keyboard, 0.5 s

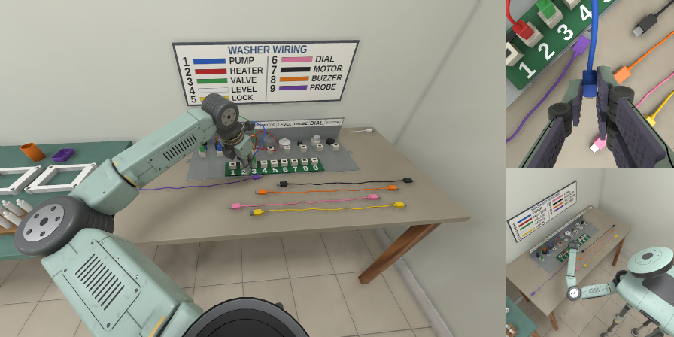R -20 428 496, 24 93 28, 78 -1 -63, 13. Base. Head -5 42. Camera 554, 0 67 74, 100 0 0

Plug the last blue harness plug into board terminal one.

> a71 r7 w25 i11 e28 l16 x13
